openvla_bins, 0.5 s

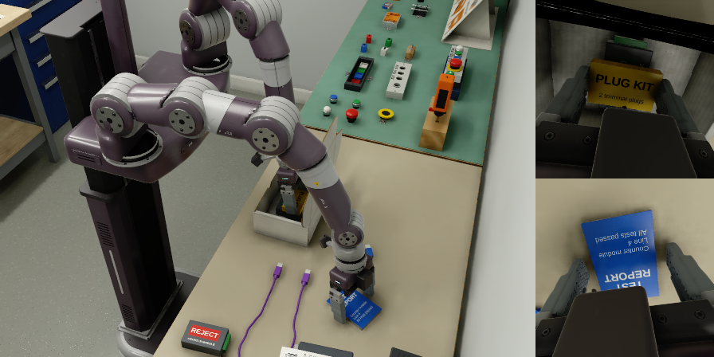R 197 283 1248, 14 82 56, -70 48 -52, 94. L 77 53 1450, 16 77 62, -36 63 -69, 79. Base. Camera 1059, 0 -75 -66

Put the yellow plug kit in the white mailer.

128 130 129 128 128 128 193 128 129 129 128 128 128 254 128 128 128
